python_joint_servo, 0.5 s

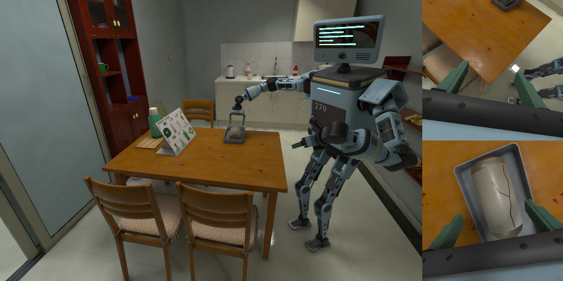R joints 87 75 -101 66 -65 59 -72, 437 -598 894, 19 23 -95, 80 -60 1, 106. L joints 52 48 -22 96 -75 89 -54, 470 247 1092, 5 -79 -61, -100 -5 -1, 80. Torso joints 504. Base. Camera 1148 972 1564, -26 -86 -44, -95 30 -3
right.servo_j([1.513, 1.312, -1.762, 1.150, -1.133, 1.026, -1.262])
right.gripper.move(0.106)
left.servo_j([0.916, 0.838, -0.388, 1.681, -1.312, 1.548, -0.949])
left.gripper.move(0.080)
torso.move(0.504)
base.move(0.000, 0.000, 0.000)

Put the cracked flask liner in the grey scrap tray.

right.servo_j([1.618, 1.563, -1.697, 1.590, -1.303, 0.998, -0.762])
left.servo_j([0.918, 0.837, -0.389, 1.680, -1.313, 1.548, -0.948])
